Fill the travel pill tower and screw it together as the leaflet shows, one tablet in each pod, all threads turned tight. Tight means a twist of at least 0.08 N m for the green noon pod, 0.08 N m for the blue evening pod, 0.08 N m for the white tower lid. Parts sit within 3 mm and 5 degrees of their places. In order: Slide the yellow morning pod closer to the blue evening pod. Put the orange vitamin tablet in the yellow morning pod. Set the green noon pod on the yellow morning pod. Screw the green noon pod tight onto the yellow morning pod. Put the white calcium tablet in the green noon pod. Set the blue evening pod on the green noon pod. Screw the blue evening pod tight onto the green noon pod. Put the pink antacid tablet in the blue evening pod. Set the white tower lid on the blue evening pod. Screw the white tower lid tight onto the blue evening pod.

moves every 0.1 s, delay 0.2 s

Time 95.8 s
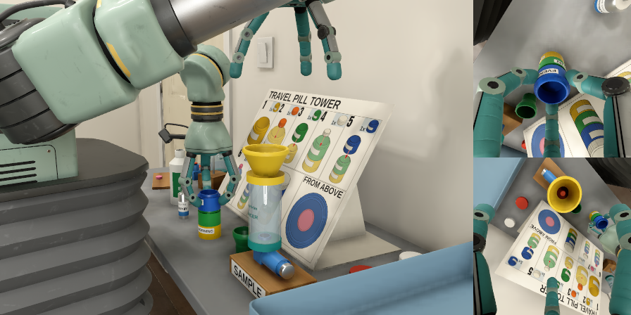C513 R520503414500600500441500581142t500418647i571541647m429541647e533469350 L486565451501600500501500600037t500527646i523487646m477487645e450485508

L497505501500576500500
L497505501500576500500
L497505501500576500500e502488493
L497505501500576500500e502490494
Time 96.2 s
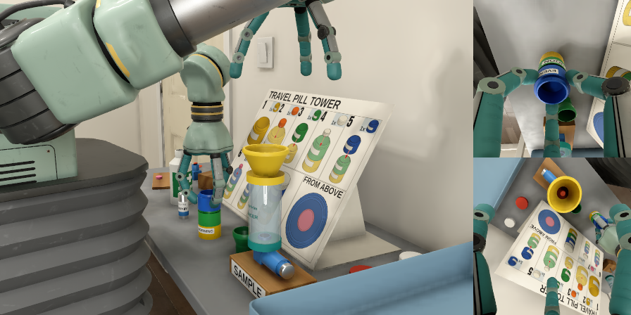C513 R520503414500600500441500581142t500418647i571541647m429541647e533469350 L486565451501600500576500565037t500527646i523487646m477487645e450481507

L498505501500577500500
L498505501500577500500
L498505501500576501500i473519484
L498505501500576501500
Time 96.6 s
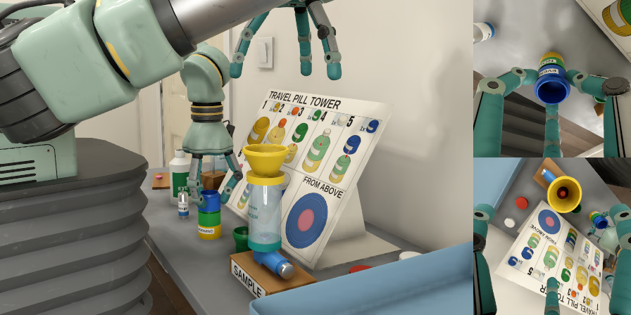C513 R520503414500600500441500581142t500418647i571541647m429541647e533469350 L486565451501600499597499474037t500527646i523487646m477487645e450477505

L498505501500576501500
L498505501500576500500
L498505501500576500500
L498505501500576500500
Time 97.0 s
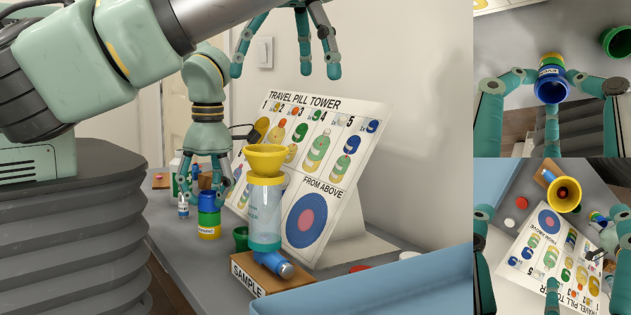C513 R520503414500600500441500581142t500418647i571541647m429541647e533469350 L486565451500600500553500415037t500527646i523487646m477487645e450475503

L498505501501577500500
L498505501501577500500m526515486
L498505501501577500500
L498505501501576501500
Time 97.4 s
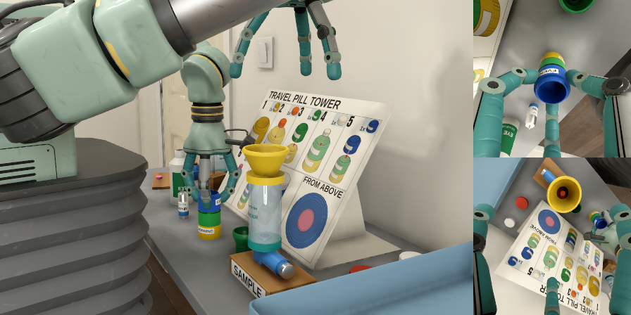C513 R520503414500600500441500581142t500418647i571541647m429541647e533469350 L486565451500600500470500404037t500527646i523487646m478487645e450472502

L498505501501576501500
L498505501500576501500
L498505501500576500500
L498505501500576500500
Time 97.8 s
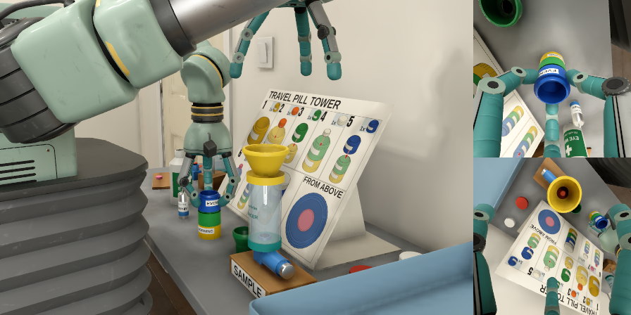C513 R520503414500600500441500581142t500418647i571541647m429541647e533469350 L486565452500600500408500460037t500527646i523487646m478487645e451471500

L498504501501572500500
L498502500501553500500
L498501500t500482493i479515489m520512490
Lt500494498i492505497m507504497
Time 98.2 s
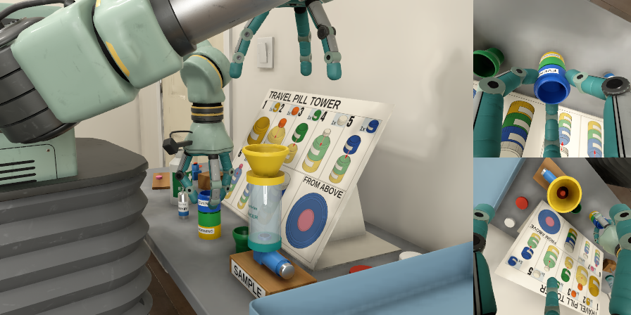C513 R520503414500600500441500581142t500418647i571541647m429541647e533469350 L486565452500600500407500537037t500527646i524487646m478487645e451469500

L498501501t500501500i501500500m499500500
Lt500502500i501499500m499499500
L498501501500501500500t500503500i502499500m498499500
Lt500504500i503499500m497498500
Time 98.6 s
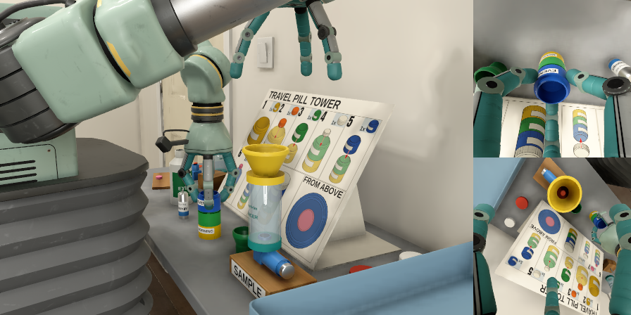C513 R520504414500600500441500581142t500418647i571541647m429541647e533469350 L486565452500600500411500546041t500529646i525486646m476486646e451469499

Lt500505500i505498500m495497500
Li504498500
Lm497499501
Lm498499501
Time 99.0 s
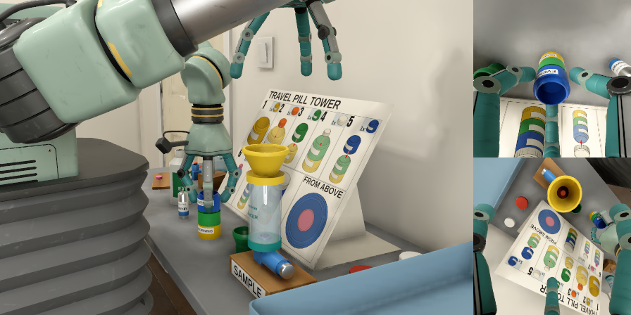C513 R520503414500600500441500581142t500418647i571541647m429541647e533469350 L486566452500600500412500547052t500534646i530483646m471483646e451469500

L498498500500496500500
L498498500500475500500e500499499
L499497500500452500500
L499497500500434500500
L499496500500426500500
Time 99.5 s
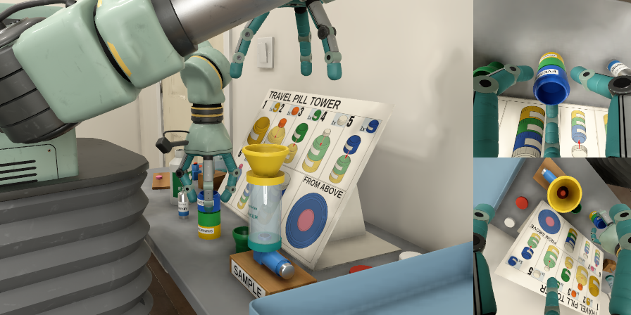C513 R520504414500600500441500581142t500418647i571541647m429541647e533469350 L486565452500600500406500534053t500535646i531483646m470482647e450469499

L498496500500424500500
L498496500500423500500
L498497500500423500500
L498498500500423500500
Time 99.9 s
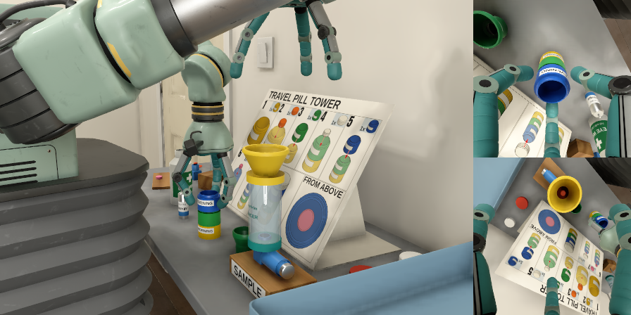C513 R520503414500600500441500581142t500418647i571541647m429541647e533469350 L486564452499600500417500445053t500535646i531483646m470482647e450470500

L499499500500423499500e500504503
L499499500500423500500
L498499500500423500500
L498499500500422500500
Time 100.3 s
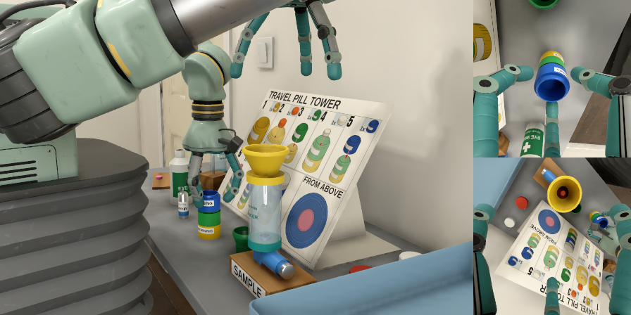C513 R520503414500600500441500581142t500418647i571541647m429541647e533469350 L486564452499600500479500402053t500535646i531483646m470482647e450471501

L498499501500422500500
L499499500500423500500
L499499500500423500500
L499499500500423500500e500506503
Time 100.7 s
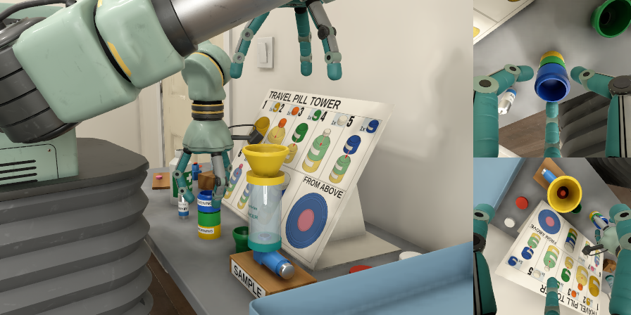C513 R520504414500600500441500581142t500418647i571541647m429541647e533469350 L486564452499600499562500422053t500535646i531483646m470482647e450473503

L498499500500423500500
L498499500500423500500
L498499500500423500500
L499499500500422500500
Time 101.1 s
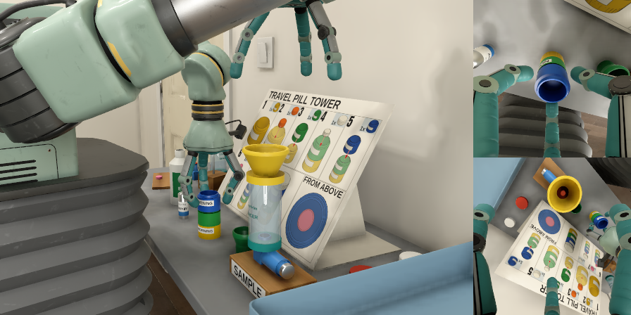C513 R520504414500600500441500581142t500418647i571541647m429541647e533469350 L486564452500600499600500497053t500535646i531483646m470482647e449475504

L498499500500422500500
L499499500500423500500
L498499500500423500500
L499499500500427500500e501509502
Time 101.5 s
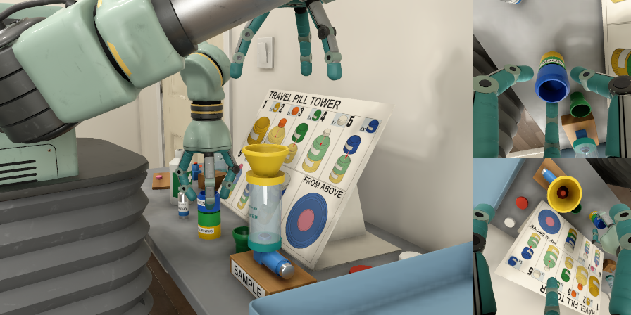C513 R520503414500600500441500581142t500418647i571541647m429541647e533469350 L486564452501600499565500576053t500535646i531483646m470482647e449479506

L499499500500447500500
hold
L498499500500489500500
hold
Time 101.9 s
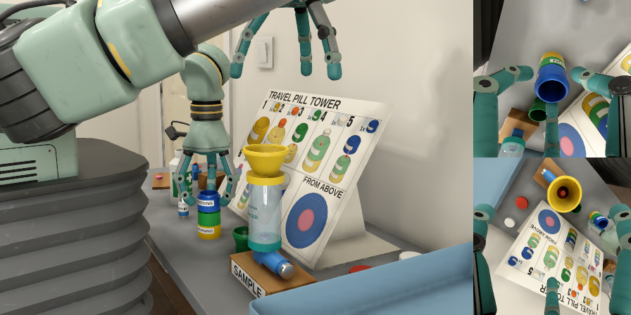C513 R520504414500600500441500581142t500418647i571541647m429541647e533469350 L486564452501600500497500600053t500535646i531483646m470482647e449481507

hold
hold
L499499500500476500500t500496500i496502500m504503500
L499499500500455500500
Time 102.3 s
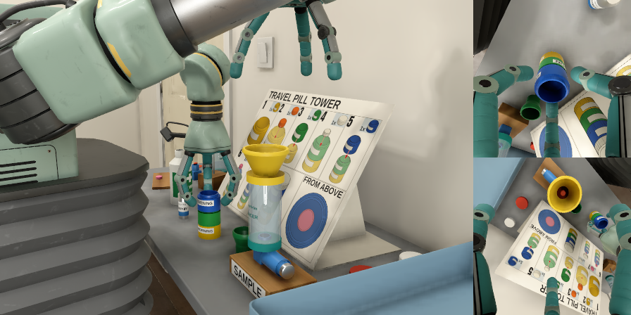C513 R520503414500600500441500581142t500418647i571541647m429541647e533469350 L486564452500600500492500600053t500535646i531483646m470482647e449481507

L499499500500456500500m504503500
L499499501500473500500t500496501i496502501m505502500
Lm505502500
L498500500t500496500i496502500m505502500
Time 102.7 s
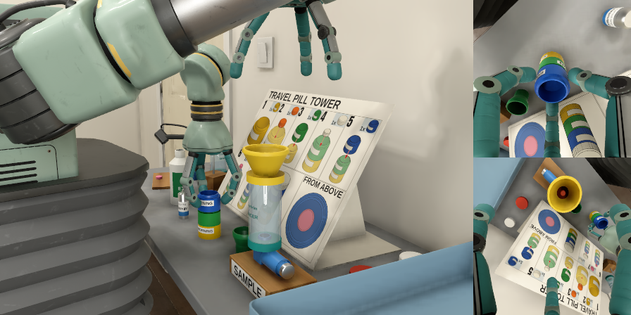C513 R520504414500600500441500581142t500418647i571541647m429541647e533469350 L486564452500600500452500588044t500530646i527485646m474485647e450483507

L498502500t500496498i494503498m505503498
L498504500500504500500t500487495i483509492m516510492
L498505500500525500500t500479490i473515485m526516485
L498504500500548500500t500476489i471516483m529517483
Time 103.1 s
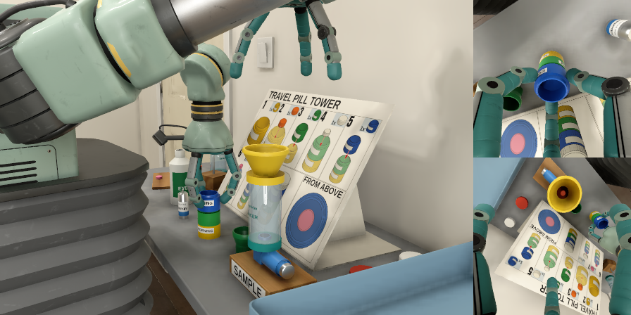C513 R520503414500600500441500581142t500418647i571541647m429541647e533469350 L486565452500600500450500586040t500528646i525486647m476486647e450484507

L498504500500567500500i472516484
L499503500500575500500
L499503500500578500500t500478490
L499503500500578500500e502490494
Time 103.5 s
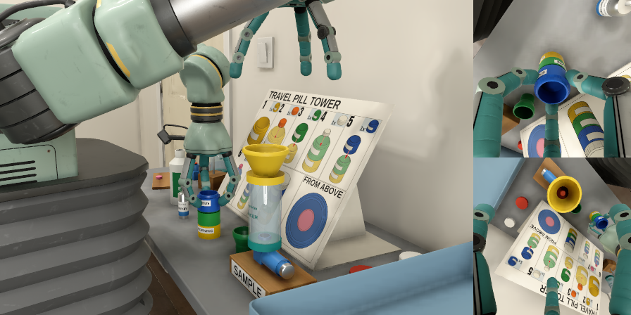C513 R520503414500600500441500581142t500418647i571541647m429541647e533469350 L486565452501600500499500600037t500527646i523486645m477486646e450481507

L499503500500578500500
L498503500500578500500
L498503500500578500500
L499503500500579500500
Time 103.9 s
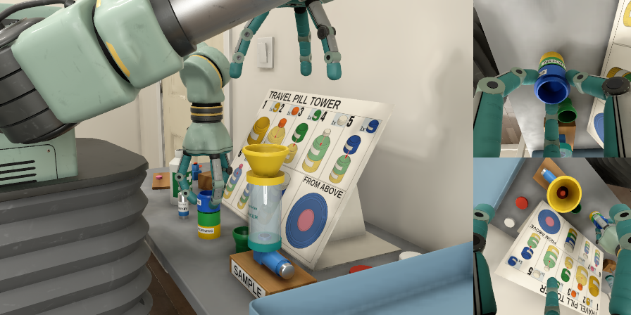C513 R520503414500600500441500581142t500418647i571541647m429541647e533469350 L486565452500600499576500565037t500527645i523487645m477486646e450477505

L499503500500579500500
L499503500500579500500
L499503500500578500500
L499503500500578500500
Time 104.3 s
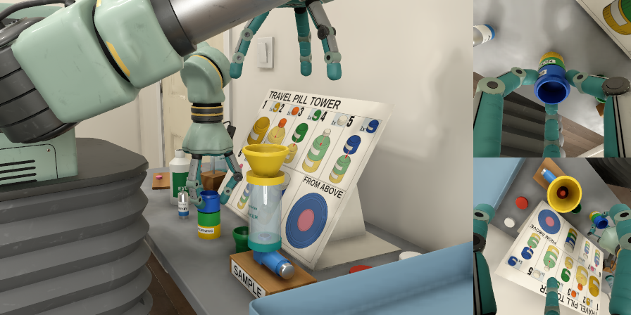C513 R520503414500600500441500581142t500418647i571541647m429541647e533469350 L486565452500600499598500482037t500527645i523486645m477486646e450475503

L499503500500578500500m528518483e502493494
L499503500500579500500
L499503500500579499500
L499503500500578499500
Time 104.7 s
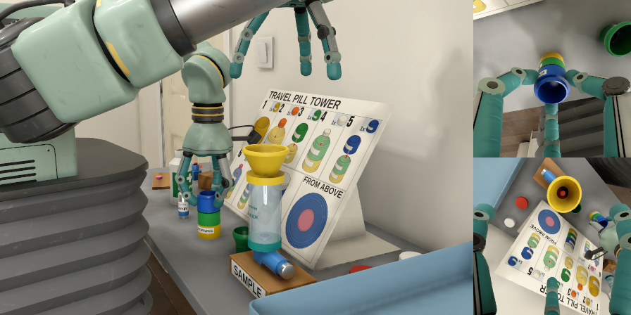C513 R520503414500600500441500581142t500418647i571541647m429541647e533469350 L486565452499600500549500413037t500527645i523486645m477486646e450472501

L499503500500578500500
L499503500500578500500
L499503500500579500500i474517485
L498503500500579500500
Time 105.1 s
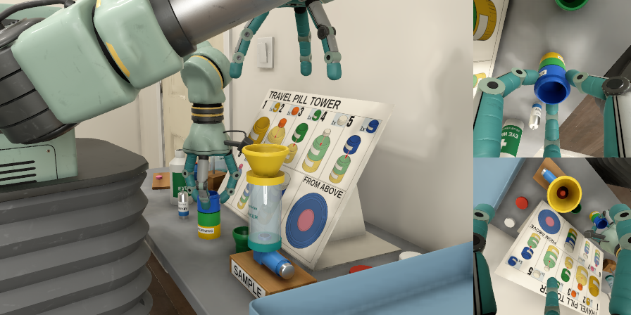C513 R520503414500600500441500581142t500418647i571541647m429541647e533469350 L486565452499600500454500411037t500527645i523486645m477486646e451470500

L498503500500579500500
L498503500500578500500
L498503500500578500500
L498502500500574500500
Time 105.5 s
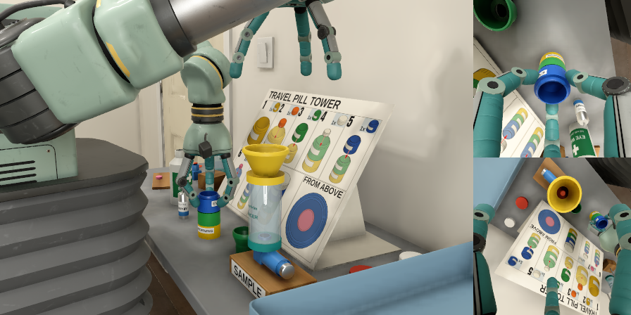C513 R520503414500600500441500581142t500418647i571541647m429541647e533469350 L486566452500600501405500469037t500527645i523487645m477486646e451469499

L498501500500554500500
L498499500500531500500t500483493i480513490m522514488
Lt500494498i493505497m508505497
Lt500501500i501500500m499500500
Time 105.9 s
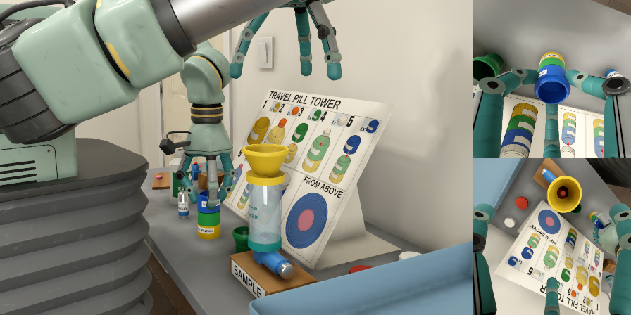C513 R520504414500600500441500581142t500418647i571541647m429541647e533469350 L486566452500600501409500541037t500527646i523487645m477486646e451468499

Lt500502500i501499500m498499500
Lt500503500i502499500m498499500
Lt500503500i503498500m497498500
L499499500t500505500i505497500m495497500
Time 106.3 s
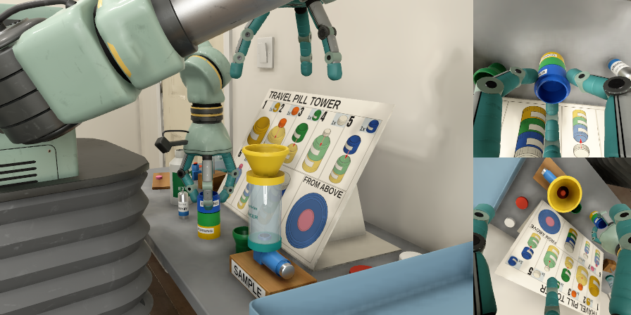C513 R520503414500600500441500581142t500418647i571541647m429541647e533469350 L486565452500600501412500547044t500530646i526485646m474485646e450468499

Lt500503500
hold
Lt500501501i501499501
L499499500500496500500e501499498
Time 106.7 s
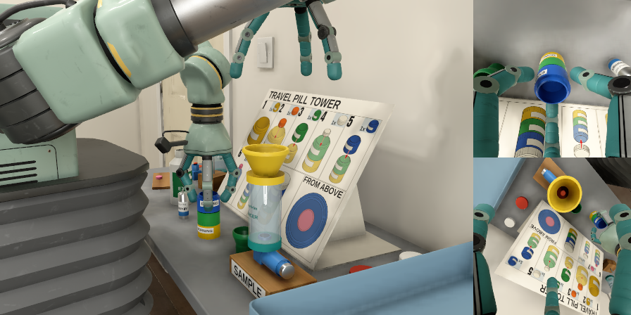C513 R520503414500600500441500581142t500418647i571541647m429541647e533469350 L486566452500600500412500547052t500534646i530483646m470483646e451468499

L499498500500477500500
L498498500500454500500
L498497500500437500500
L498497500500430500500
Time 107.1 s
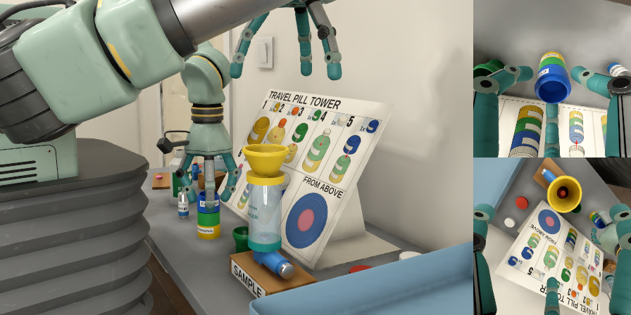C513 R520504414500600500441500581142t500418647i571541647m429541647e533469350 L486565452500600501404500527054t500535647i530482647m470482646e451468498

L499497500500428500500
L499497500500427500500
L498498500500427500500e500502502
L498498500500427499500
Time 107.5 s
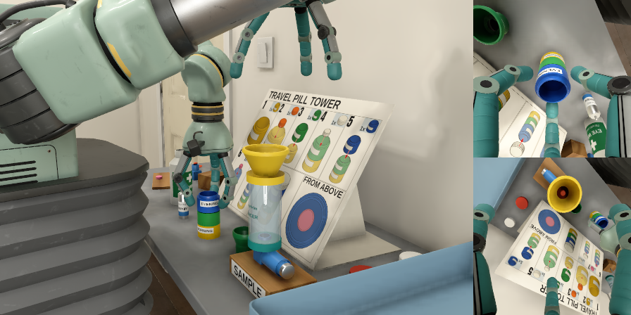C513 R520503414500600500441500581142t500418647i571541647m429541647e533469350 L486565452499600501414500449054t500535647i530482647m470482646e450469499

L498499500500426499500
L499499500500426500500
L499499500500426500500
L499499501500427500500
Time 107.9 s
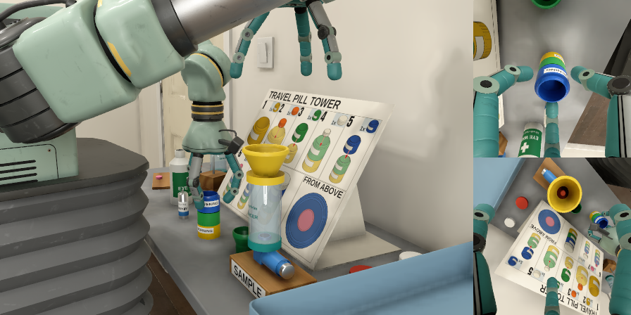C513 R520503414500600500441500581142t500418647i571541647m429541647e533469350 L486565452499600500490500400054t500535647i530482647m470482646e450469500

L498499501500427500500
L498499500500427500500
L498499500500427500500e500504502
L498499500500426500500
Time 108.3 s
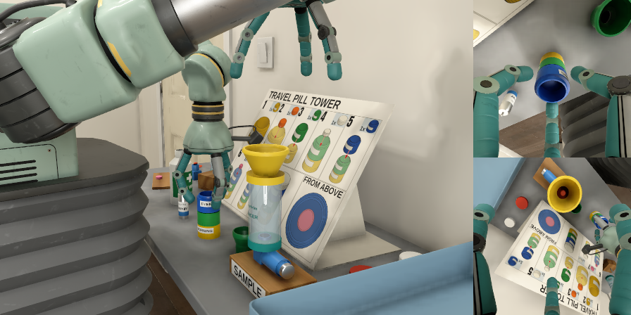C513 R520504414500600500441500581142t500418647i571541647m429541647e533469350 L486565452499600499559500419054t500535647i530482647m470482646e450471502

L499499500500426500500
L499498500500426500500
L499499500500427500500
L498499500500427500500
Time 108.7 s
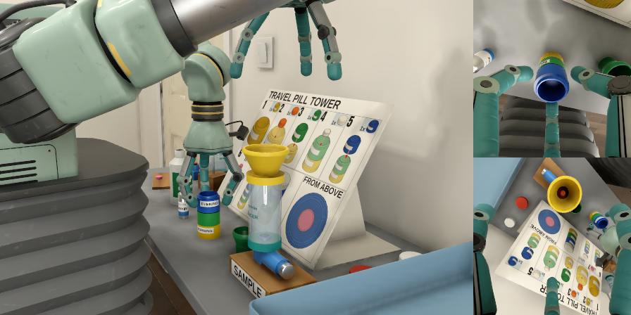C513 R520504414500600500441500581142t500418647i571541647m429541647e533469350 L486565452500600499600500490054t500535647i530482647m470482646e450473502

L498499500500427500500
L498499500500430500500
L499499500500450500500
L499499500500472500500
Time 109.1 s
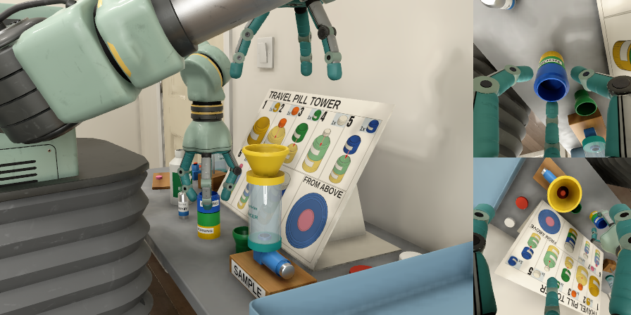C513 R520503414500600500441500581142t500418647i571541647m429541647e533469350 L486565452500600499575500567054t500535647i530482647m470482646e450475504

hold
hold
hold
hold
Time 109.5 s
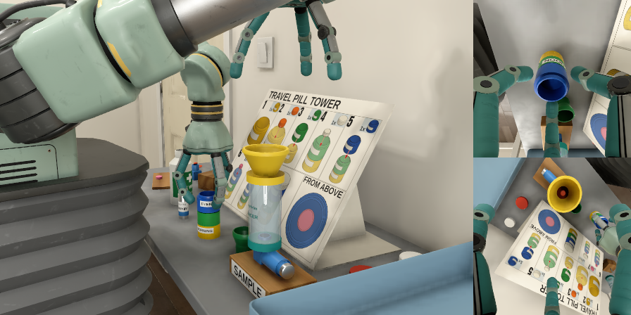C513 R520504414500600500441500581142t500418647i571541647m429541647e533469350 L486565452500600499556500583054t500535647i530482647m470482646e450476504

L497499501500477500500e500500500
L497499501500454500500t500495500i496503500m503502501
L497499501500435500500t500494500i495503500
L498500500500433500500t500494500i495503500m504502500
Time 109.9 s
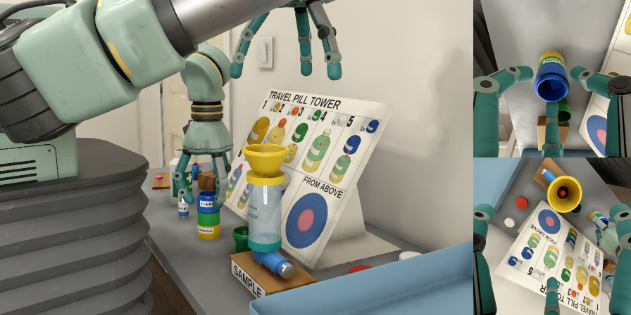C513 R520503414500600500441500581142t500418647i571541647m429541647e533469350 L486565452500600500538500592052t500534647i529483647m470483646e449476505

L499500500500451500500t500494500i495503500m505503500
L499499500500472500500t500494500i495503500m505503500
Lt500499500i499501500m505503500
L498500500t500491496i488507495m511506495
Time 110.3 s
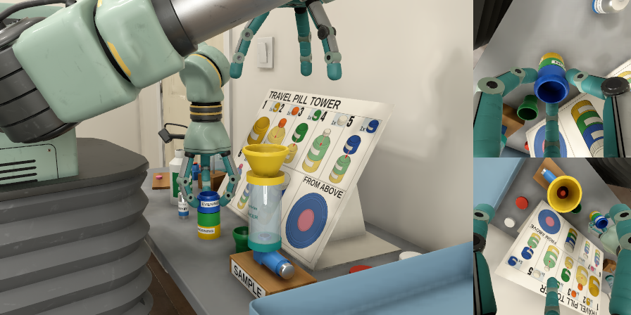C513 R520504414500600500441500581142t500418647i571541647m429541647e533469350 L486565452500600500479500598041t500527647i525486647m474485647e450478506

L498502500t500482492i477513488m522513489
L498504500500505500500t500481491i476514487m522513488
L499504500500525500500t500483493i478512489m521512490
L499504500500548500500t500481492i476514487m523513488
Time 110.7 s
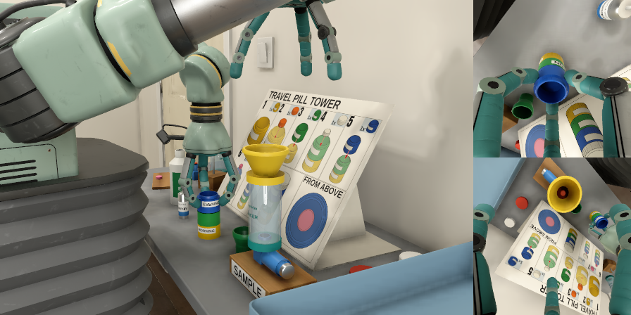C513 R520503414500600500441500581142t500418647i571541647m429541647e533469350 L486565452500600500479500598037t500525646i523486646m476486646e450479506

L499504500500566500500t500479491i473515486m526514486
L498504500500574500500t500477489i471517483m529516483e502493494
L498504500500577500500e501492495
L498504500500578500500m529515484e502493494
